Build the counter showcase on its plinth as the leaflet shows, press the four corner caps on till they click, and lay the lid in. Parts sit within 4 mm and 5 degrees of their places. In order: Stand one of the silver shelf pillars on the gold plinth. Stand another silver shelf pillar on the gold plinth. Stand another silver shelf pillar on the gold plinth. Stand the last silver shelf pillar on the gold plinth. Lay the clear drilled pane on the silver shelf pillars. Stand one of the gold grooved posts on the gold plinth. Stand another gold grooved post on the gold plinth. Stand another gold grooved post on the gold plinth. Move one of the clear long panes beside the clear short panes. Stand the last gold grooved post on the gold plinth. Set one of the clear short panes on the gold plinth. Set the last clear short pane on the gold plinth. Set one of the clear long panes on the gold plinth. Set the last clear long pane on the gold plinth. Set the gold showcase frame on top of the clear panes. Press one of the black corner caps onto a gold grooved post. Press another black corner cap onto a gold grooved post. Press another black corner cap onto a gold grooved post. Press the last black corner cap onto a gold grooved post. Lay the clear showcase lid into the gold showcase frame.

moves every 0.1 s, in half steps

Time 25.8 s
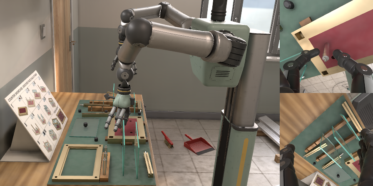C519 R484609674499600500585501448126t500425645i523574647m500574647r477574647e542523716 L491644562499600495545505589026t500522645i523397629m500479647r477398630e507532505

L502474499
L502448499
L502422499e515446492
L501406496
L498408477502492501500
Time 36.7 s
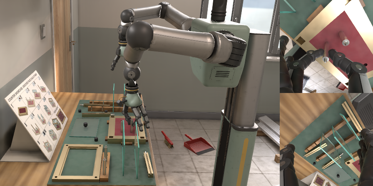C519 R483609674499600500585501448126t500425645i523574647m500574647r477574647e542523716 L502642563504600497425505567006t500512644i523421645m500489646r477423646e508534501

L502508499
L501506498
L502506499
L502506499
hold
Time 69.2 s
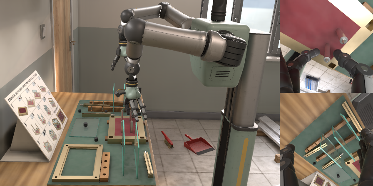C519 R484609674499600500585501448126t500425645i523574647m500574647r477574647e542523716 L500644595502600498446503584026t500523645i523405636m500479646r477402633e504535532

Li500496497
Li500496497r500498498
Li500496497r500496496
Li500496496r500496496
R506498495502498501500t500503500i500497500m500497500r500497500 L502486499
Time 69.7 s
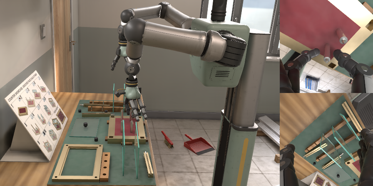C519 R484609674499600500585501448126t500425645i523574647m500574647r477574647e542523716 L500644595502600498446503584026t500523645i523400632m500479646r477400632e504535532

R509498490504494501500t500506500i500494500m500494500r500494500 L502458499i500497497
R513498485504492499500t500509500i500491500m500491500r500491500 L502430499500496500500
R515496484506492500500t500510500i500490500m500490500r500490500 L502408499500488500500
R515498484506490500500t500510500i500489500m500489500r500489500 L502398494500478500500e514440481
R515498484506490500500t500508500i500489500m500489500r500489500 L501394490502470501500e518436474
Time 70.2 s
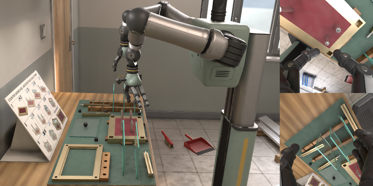C519 R486609671499600505589503454107t500436646i523561647m500561647r477561647e540521714 L500625595502600498438503579026t500523645i523398629m500479646r477401632e507523528

R515498484506490500500t500506499i500489499m500489499r500489499 L499408475502464501500e523432469
R513498483504490499500t500506499i500489499m500489499r500489499 L500434450500464500500e522446454
R513498483504490499500t500506500i500489500m500489500r500489500 L498458427500462500500
R516498482506490500500t500508499i500489500m500489500r500489500e489484486 L498482406500462500500
R514498481506490500500t500509499i500489500m500489500r500489500e490478485 L497496395500464500500
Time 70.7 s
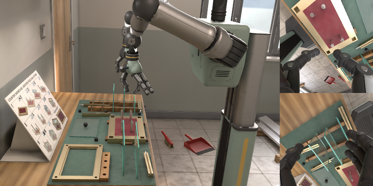C519 R490609667499599510593505463082t500445645i523545647m500545647r477545647e538518711 L499609580501600499415501552026t500523645i523398629m500479646r477401632e512512511

R513496483506492500500t500510500i500488500m500488500r500488500e489478482 L498500393500462500500e526494410
R515498486506492500500t500510500i500488500m500488500r500488500e488482484 L500500394498462499500e536482419
R517498486504490499500t500510500i500488500m500488500r500488500e487486486 L499498396498464499500e539490417
R517498486504490499500t500510500i500488500m500488500r500488500 L500498394500462500500e541504410
R515498484506490500500t500510500i500488500m500488500r500488500 L498500393500462500500e545512411
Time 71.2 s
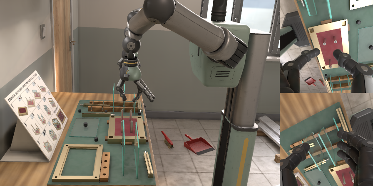C519 R493609664498599515596506472052t500458645i523528647m500528647r477528647e536514708 L499609551501600500402501519026t500523645i523398629m500479646r477401632e522510486

R513500483506490500500t500511500i500488500m500488500r500488500 L497500389500462500500e549516416
R513498483506490500500t500512500i500495500m500495500r500495500e485484479 L498500393500462500500e551516423
R515498484506490500500t500512500i500495500m500495500r500495500e486476475 L500500394498462501500
R515498486504492499500t500512500e488476476 L500498394498464501500
R515498486504492499500t500512500i500498500m500498500r500498500e486480475 L499498396500462500500
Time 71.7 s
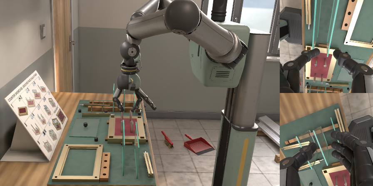C519 R496609659497598520598507481026t500473645i523517647m500517647r477517647e532509702 L497609521501600500401501483026t500523645i523398629m500479646r477401632e538515464

R514498487506490500500t500505498i500496499m500496499r500496499 L497498395500462500500
R515500486506490500500t500501500i500499500m500499500r500499500 L497500397498464499500
R515502486504490499500t500502500i500501500m500501500r500501500 L498500399498464501500
R514504487504490499500t500503500i500499500m500499500r500499500 L500498408498466501500
R514508487506490500500t500511496i500495498m500495498r500495498 L501498419500470500500
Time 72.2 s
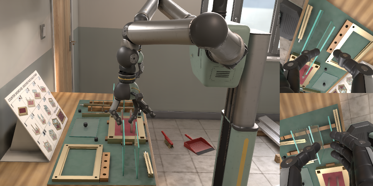C519 R500610655495597525599508491018t500480645i523515646m500515646r477515646e529506697 L497609493500600501413501450026t500523645i523398629m500479646r477401632e554523450

R512512489506490500500t500501500i500501500m500501500r500501500 L499500437500478500500e528510483
R512516489504490499500t500501500i500501500m500501500r500501500 L499500454498484501500
R511520491504492499500t500498502i500503501m500503501r500503501 L501496469498488501500
R510526495504492501500 L501498488
R507530496504492501500
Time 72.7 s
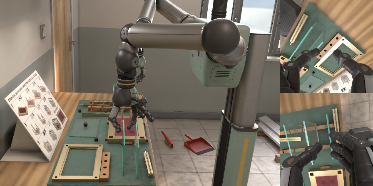C519 R502615652493595530600508500015t500483644i523515646m500515646r477515646e522507690 L496610481500600501421500438026t500523645i523398629m500479646r477401632e559525447

R505532497504494501500 L501498502
R502530499504496501500
R504530501502496501500e482512484
R504530501502496501500
R504532501502496501500
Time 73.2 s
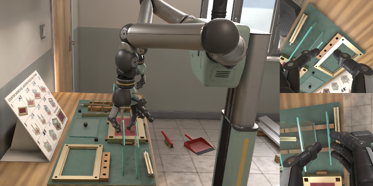C519 R503624652491594532600508505015t500483645i523515646m500515646r477515646e516511685 L496610481500600500421500438026t500523645i523398629m500479646r477401632e559525447

R503532503502496501500
R501530502502496501500
R501530502
R502528501500496500500
R502520501
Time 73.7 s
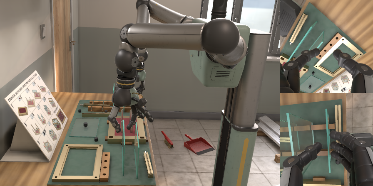C519 R503632652490594533599508508015t500483645i523515646m500515646r477515646e512517682 L496610482500600500421500438026t500523645i523398629m500479646r477401632e559525447

R504508501501498502500
hold
R502498501500500500500
hold
R501500502
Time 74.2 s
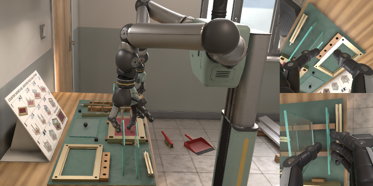C519 R503633652489593534599508509015t500483645i523515646m500515646r477515646e511518682 L496610481500600500421500438026t500523645i523398629m500479646r477401632e559525447

hold
hold
R501500504 L503498505
hold
hold
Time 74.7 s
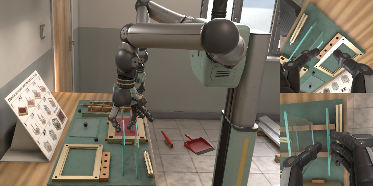C519 R503634652489594534599508509015t500483645i523515646m500515646r477515646e511518682 L496610482500600500421500438026t500523645i523398629m500479646r477401632e559525447

hold
R504518499
R504538499
R502546499
R502546499498500501500
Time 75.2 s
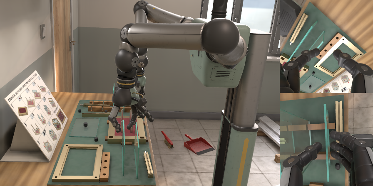C519 R503641652489593534599508509015t500483645i523515646m500515646r477515646e508523680 L496610482500600500421500438026t500523645i523398629m500479646r477401632e559525447

R504538501e488526490
R503526503
R502512501
hold
hold
Rt500502500i500499500m500499500r500499500
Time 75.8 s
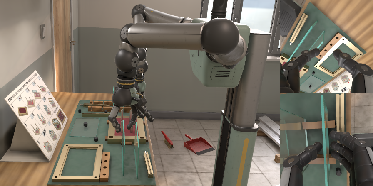C519 R503647652489594533599509509015t500483645i523515646m500515646r477515646e506527679 L496610482500600500421500438026t500523645i523398629m500479646r477401632e559525447

Rt500505500i500496500m500496500r500496500
hold
Rt500505500i500496500m500496500r500496500
Rt500505500i500496500m500496500r500496500
Rt500505500i500496500m500496500r500496500
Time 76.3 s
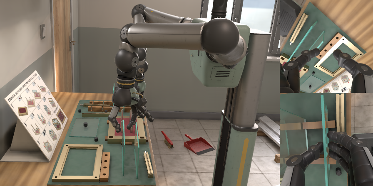C519 R503647652489594533599509509004t500489645i523510646m500510646r477510646e506527679 L496610482500600500421500438026t500523645i523398629m500479646r477401632e559525447

Rt500505500i500496500m500496500r500496500
Rt500501500i500495500m500495500r500495500
Rt500504498i500498499m500498499r500498499
Rt500513493i500494497m500494497r500494497
Rt500522488i500491495m500491495r500491495 L501498502
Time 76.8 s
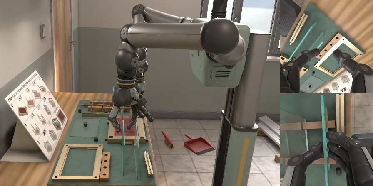C519 R503647652489594533599509509000t500491645i523508646m500508646r477508646e506527679 L496610482500600500421500438026t500523645i523398629m500479646r477401632e559525447

Rt500523487i500490495m500490495r500490495
Ri500489495m500489495r500489495
Rt500521488
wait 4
R500498500
hold
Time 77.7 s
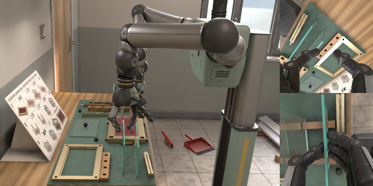C519 R503647652489594533599508509000t500492644i523508646m500508646r477508646e506527679 L496610482500600500421500438026t500523645i523398629m500479646r477401632e559525447

hold
R502498501
hold
R502494501
R502470501
R502444501498500499500
R501434502491502495500
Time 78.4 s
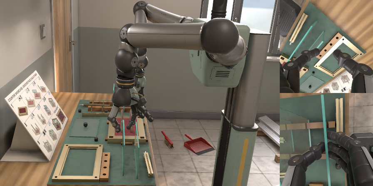C519 R503639651490594532599508509000t500492644i523508646m500508646r477508646e509523681 L496610482500600501421500438026t500523645i523398629m500479646r477401632e559525447

R503436505483504493500
R502448507478506489500
R500462506475506486500
R498466506472504488500e566520580
R501466504472504488500e564528573
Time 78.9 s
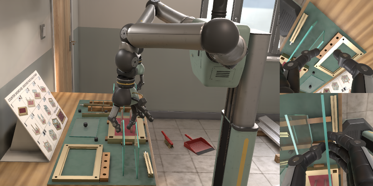C519 R503626652501600510600499503000t500492644i523508646m500508646r477508646e526519702 L496610482500600501421500438026t500523645i523398629m500479646r477401632e559525447

R501468502472506488500
R500470500474506488500
R501474496474506488500
R499480489475508486500
R499488483475510486500
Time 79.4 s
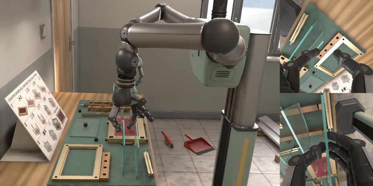C519 R503620650513598485599487499000t500492644i523508646m500508646r477508646e539525714 L496610482500600500421500438026t500523645i523398629m500479646r477401632e559525447

R498494479475510486500e510532515
R499498475474510488500t500520489i500488495e507534512
R500500473476510489500e504532509
R500500471474510488500e502534507
R502500471475510486500
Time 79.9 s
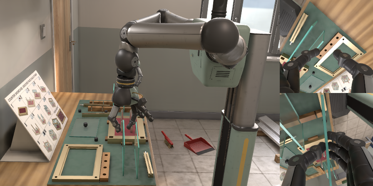C519 R502619642522589461596474494000t500492644i523508646m500508646r477508646e541533718 L496609482500600500421500438026t500523645i523398629m500479646r477401632e559525447

R500500471475512486500
R498500470477512487500
R498500470476514489500
R500500471476514489500
R502500471477514487500
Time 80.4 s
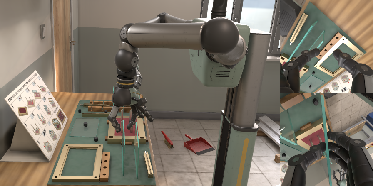C519 R502619634526575439591460490000t500492644i523508646m500508646r477508646e543539720 L496610482500600500421500438026t500523645i523398629m500479646r477401632e559525447

R501500473477514487500
R500500471477516487500
R500500471477516487500
R500502471479516488500
R502502471479516488500
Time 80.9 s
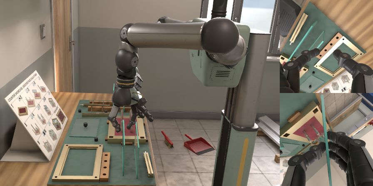C519 R501620625525557422583446487000t500492644i523508646m500508646r477508646e545545721 L496610482500600500421500438026t500523645i523398629m500479646r477401632e559525447

R502500471479518488500
R500500471479518488500
R501500469479518488500
R502502471481520488500
R502502471481520488500
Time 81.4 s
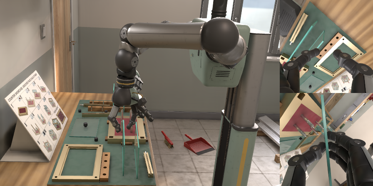C519 R501620617516538409573434485000t500492644i523508646m500508646r477508646e548551722 L496610482500600500421500438026t500523645i523398629m500479646r477401632e559525447

R503500470481518488500
R503500470481518488500
R503502470481520486500t500519490i500488494m500488495
R503502470483522487500
R503500470482522489500
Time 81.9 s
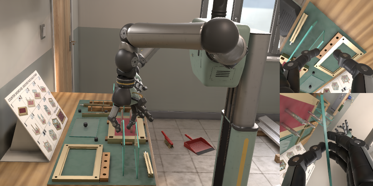C519 R500620608502521402561423485000t500492644i523508646m500508646r477508646e549557722 L496610482500600500421500438026t500523645i523398629m500479646r477401632e559525447

R503500470482522489500
R503500470483522487500
R503500470483522487500e490526491
R503500470485522487500e488524490
R503500470485522487500e489530488
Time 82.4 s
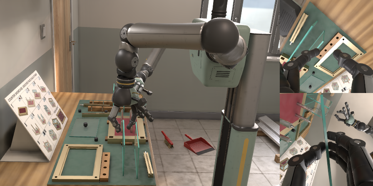C519 R500620600484507402548413486000t500492644i523508646m500508646r477508646e548564721 L496610482500600500421500438026t500523645i523398629m500479646r477401632e559525447

R503500470485524487500e489534486
R505500468484524489500
R505500468486524490500
R503500468487524488500
R503498470487524488500
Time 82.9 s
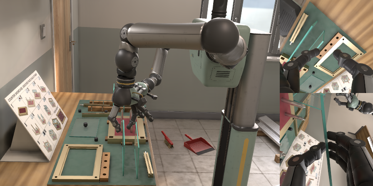C519 R500620591462497407535407489000t500492644i523508646m500508646r477508646e545574716 L496610482500600500421500438026t500523645i523398629m500479646r477401632e559525447

R503500470489526488500
R503500468489524488500
R503500468489524488500
R502500471489526488500
R503504476489526486500
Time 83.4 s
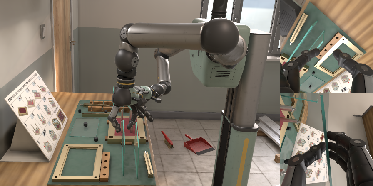C519 R499621583441493419521402493000t500492644i523508646m500508646r477508646e543589708 L496610482500600500421500438026t500523645i523398629m500479646r477401632e559525447

R504510480491526487500e496558455
R504516485491526489500
R505520491493526490500
R506524495493526488500
R505526497493526488500
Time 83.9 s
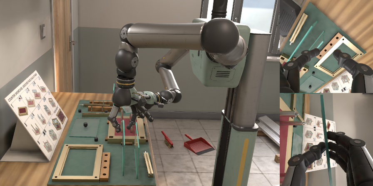C519 R499626580423496437507400497000t500492644i523508646m500508646r477508646e546605696 L496610482500600500421500438026t500523645i523398629m500479646r477401632e559525447

R504526499495528488500e535560452
R502526499495528488500e549560454
R504524499495524490500e557554456
R504520499495522490500e555544462
R504516501496518493500e545534467
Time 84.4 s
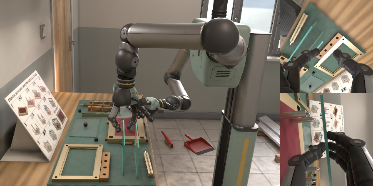C519 R500633580410503456497400501000t500492644i523508646m500508646r477508646e559620684 L496610482500600501421500438026t500523645i523398629m500479646r477401632e559525447

R502510501497512495500e532524476
R502506501499508498500e525516484
R502504501
R502500501498502499500
hold
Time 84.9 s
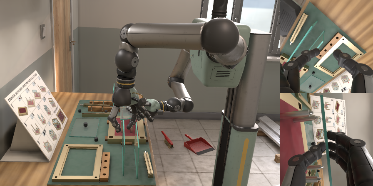C519 R500635580408504461495400502000t500492644i523508646m500508646r477508646e564624680 L496610482500600500421500438026t500523645i523398629m500479646r477401632e559525447

R501498502500500500500
hold
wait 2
R502500501e510502501
R502504501e517504499
R502508499498500501500e517506499
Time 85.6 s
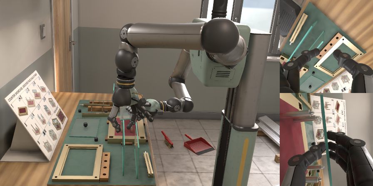C519 R499636580408504461495400502000t500492644i523508646m500508646r477508646e566624680 L496610482500600501421500438026t500523645i523398629m500479646r477401632e559525447

R502508499e516506496
R502506501e511504497
R499504502
R502506501t500518491m500487494r500488495
R502504501
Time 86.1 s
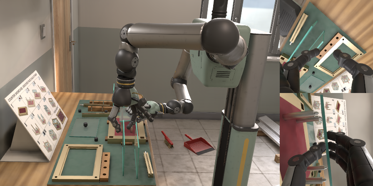C519 R499638579408503461495400503000t500492644i523508646m500508646r477508646e569625680 L496610482500600501421500438026t500523645i523398629m500479646r477401632e559525447

R501504502
R501504502
R504504501
R504504501
R501506502
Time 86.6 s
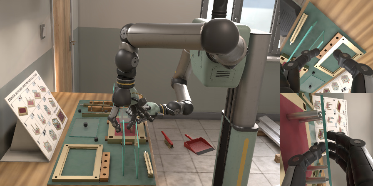C519 R499639579408503461495400503000t500492644i523508646m500508646r477508646e569625679 L496610482500600500421500438026t500523645i523398629m500479646r477401632e559525447

R501504502
R502504501
R502506501
hold
R501502502
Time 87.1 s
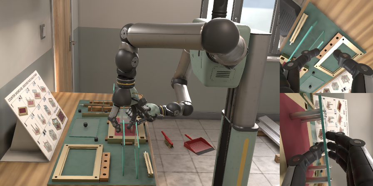C519 R499641579408503461496400503000t500492644i523507645m500508646r477509647e569625679 L496610482500600501421500438026t500523645i523398629m500479646r477401632e559525447

Ri500490496m500488494r500487494
R501498502500500500500
hold
hold
R502500501
hold
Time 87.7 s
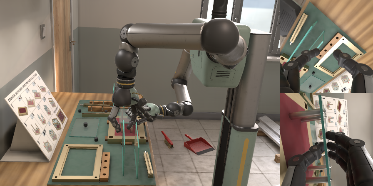C519 R499640579408503461496400503000t500491644i523507646m500508646r477508646e569625679 L496610482500600501421500438026t500523645i523398629m500479646r477401632e559525447

hold
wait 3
Rt500511495i500494498m500493497r500492497
Rt500501500i500499500m500499500r500499500
Rt500499500i500501500m500501500r500501500
hold
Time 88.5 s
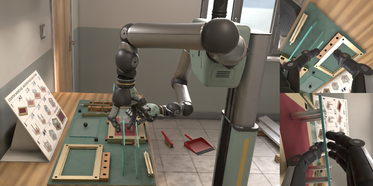C519 R499641579408503461496400503002t500490645i523508646m500509647r477510647e569626679 L496610482500600501421500438026t500523645i523398629m500479646r477401632e559525447

Rt500499499i500501499m500501499r500501499
hold
Rt500496500i500504500m500504500r500504500
Rt500496500i500504500m500504500r500504500
Ri500503500m500503500r500503500
Ri500502500m500501500r500501500
Rt500498500
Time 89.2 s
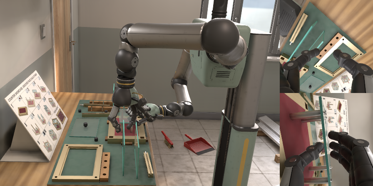C519 R499641579408503461496400503011t500485645i523513646m500513646r477514646e569626679 L496610482500600501421500438026t500523645i523398629m500479646r477401632e559525447

hold
hold
R520498510m500501500
R541498518
R559498526e552494523
R568494530e565492527
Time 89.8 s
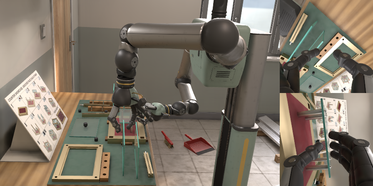C519 R509640583408503461495400503012t500484645i523513646m500514646r477514646e575625682 L496610482500600501421500438026t500523645i523398629m500479646r477401632e559525447

R563482529e567488528
R548470522e552488523
R526462512
R508458507
R501464502
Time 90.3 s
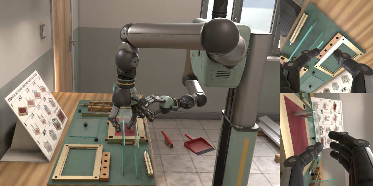C519 R517631587408503461495400503012t500484645i523513646m500514646r477514646e586622688 L496610482500600501421500438026t500523645i523398629m500479646r477401632e559525447

R502474501
R504484501
hold
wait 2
Ri500501501m500500501
Rt500491503i500514504m500508503r500512503
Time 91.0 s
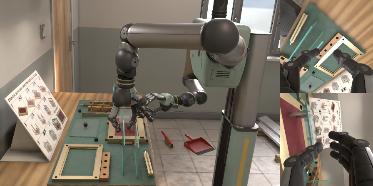C519 R517629587408503461496400503012t500484645i523513646m500514646r477514646e587622688 L496610482500600501421500438026t500523645i523398629m500479646r477401632e559525447

Rt500476506i500544505m500528506r500540505
Rt500453504i500570494m500547503r500567496
Rt500446498i500572481m500550498r500572482
Rt500460495m500536494r500546483
Rt500477494i500524485r500522488
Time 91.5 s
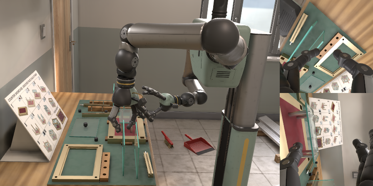C519 R517629587408503461496400503115t500434649i523592638m500567649r477589639e587622688 L496610482500600500421500438026t500523645i523398629m500479646r477401632e559525447

Rt500490496i500511491r500513491
Rr500509493
Rt500499499m500499500
R500500506504496501500t500504499m500495500
R501500511506492500500t500507499m500491500
